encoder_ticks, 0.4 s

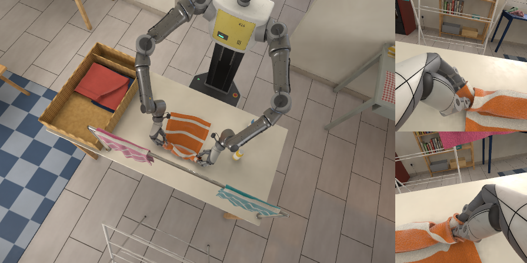R joints 71 40 -94 61 -122 14 -79, 798 -106 836, 18 65 -74, 94 -33 -6, 0, tips 17 43 135, 25 54 136, 8 55 135, -11 51 131. L joints 72 42 -95 63 -125 13 -75, 794 122 836, 19 -64 -74, -94 -34 6, 11, tips 17 -39 134, 25 -66 135, 6 -65 135, -11 -61 131. Torso joints 749. Base. Camera 1163 120 2218, -35 -5 -93, -40 91 10
2860,2506,983,2743,662,2202,1152,0,17,43,135,25,54,136,8,55,135,-11,51,131,2867,2525,966,2764,630,2200,1199,11,17,-39,134,25,-66,135,6,-65,135,-11,-61,131,749,0,0,2048

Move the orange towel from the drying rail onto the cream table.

2860,2505,982,2743,662,2202,1152,0,22,79,118,20,35,127,6,44,130,-11,52,131,2880,2555,945,2785,656,2187,1187,11,16,-39,134,25,-66,135,6,-64,135,-11,-60,131,749,0,0,2048
